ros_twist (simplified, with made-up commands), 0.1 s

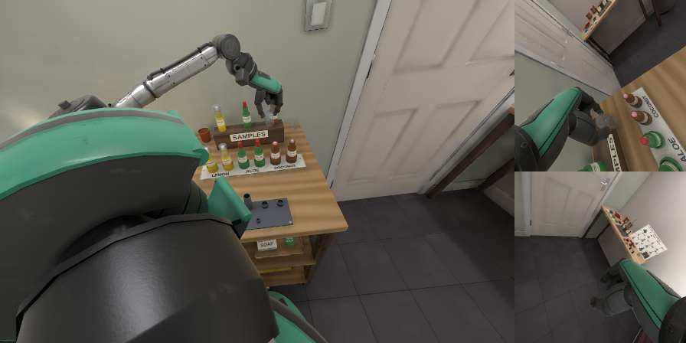R 391 -370 272, 0 0 -100, 98 18 0, 10, tips 15 29 125, 15 65 125, 6 43 74, -10 40 66, -21 39 59. L 400 508 194, 5 16 -99, -94 35 1, 14, tips 15 -26 125, 15 -65 125, 7 -44 65, -10 -42 57, -22 -41 52. Base. Head 57 42. Camera 95 70 467, 33 62 -71, 83 -55 -10

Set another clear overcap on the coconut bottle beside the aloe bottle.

right_twist: {linear: {x: 0.000, y: 0.000, z: 0.000}, angular: {x: 0.00, y: 0.00, z: 0.00}}
right_gripper: {position: 0.010}
right_thumb: {thumb_x: 0.000, thumb_y: 0.000, thumb_z: 0.000}
right_index: {index_x: 0.000, index_y: 0.000, index_z: 0.000}
right_middle: {middle_x: 0.000, middle_y: 0.000, middle_z: 0.000}
right_ring: {ring_x: 0.000, ring_y: 0.000, ring_z: 0.000}
right_little: {little_x: 0.000, little_y: 0.000, little_z: 0.000}
left_twist: {linear: {x: -0.010, y: -0.094, z: -0.100}, angular: {x: 0.00, y: 0.00, z: 0.00}}
left_gripper: {position: 0.000}
left_thumb: {thumb_x: 0.000, thumb_y: 0.000, thumb_z: 0.000}
left_index: {index_x: 0.000, index_y: 0.000, index_z: 0.000}
left_middle: {middle_x: 0.000, middle_y: 0.000, middle_z: 0.000}
left_ring: {ring_x: 0.000, ring_y: 0.000, ring_z: 0.000}
left_little: {little_x: 0.000, little_y: 0.000, little_z: 0.000}
cmd_vel: {linear: {x: 0.000, y: 0.000}, angular: {z: 0.00}}
head: {pan: 0.00, tilt: 0.00}
